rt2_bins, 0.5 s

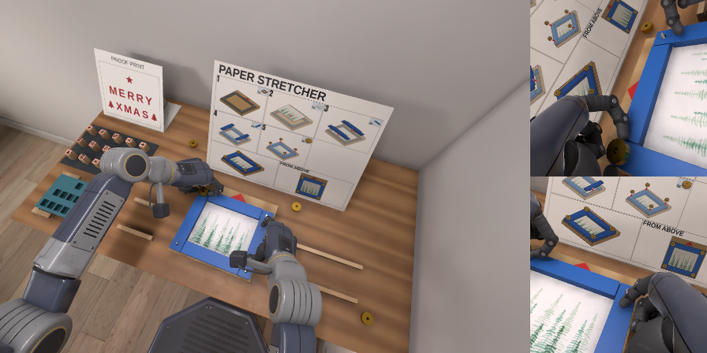R 407 -59 846, 1 43 -90, 100 -2 -1, 48, tips 16 4 124, 15 90 124, 6 43 74, -10 40 66, -22 39 59. L 482 124 834, 0 0 -100, -71 70 0, 8, tips 3 -31 107, 31 -62 109, 6 -45 69, -10 -42 61, -21 -40 56. Base. Camera 261 -104 1470, 45 12 -88, 33 -94 4

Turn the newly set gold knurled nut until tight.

0 128 128 128 128 128 128 124 128 128 128 128 127 128 128 128 128 128 128 128 128 128 128 128 128 128 128 128 128 215 141 130 127 117 126 128 128 128 128 128 128 128 128 128 128 128 128 128
